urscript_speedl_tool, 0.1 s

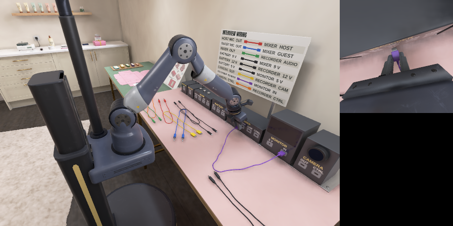R 372 550 784, 37 91 19, 46 0 -89, 19. Base. Camera 1429, -1 51 86, 100 1 0

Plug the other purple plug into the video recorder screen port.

speedl(in_tool([0.040, 0.001, 0.012, 0.00, 0.00, 0.00]), a=5)
rq_move(255)
set_base([0.000, 0.000, 0.00])
